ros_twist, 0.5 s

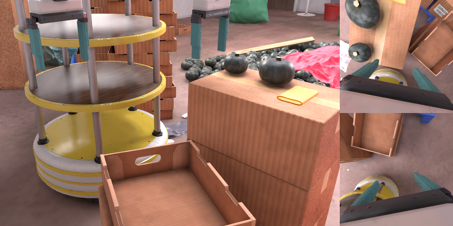R 406 -367 677, 0 0 -100, 0 -100 0, 110. L 583 -7 667, 0 0 -100, 0 -100 0, 110. Camera 1145 -771 898, -62 66 -41, 73 69 0

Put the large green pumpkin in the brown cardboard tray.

right_twist: {linear: {x: 0.000, y: 0.000, z: 0.000}, angular: {x: 0.00, y: 0.00, z: 0.00}}
right_gripper: {position: 0.110}
left_twist: {linear: {x: 0.000, y: 0.074, z: 0.010}, angular: {x: 0.00, y: 0.00, z: 0.00}}
left_gripper: {position: 0.110}
